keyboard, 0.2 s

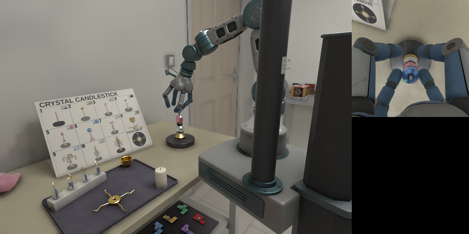R -14 230 995, -33 92 21, 93 28 25, 46, tips 0 -31 157, 30 0 156, 0 34 157, -34 0 157. Base. Camera 421, -1 28 96, 100 4 0

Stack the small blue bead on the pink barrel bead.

> f9 x2 thumb 0 -2 0 index 3 0 0 middle 0 3 0 ring -4 0 0
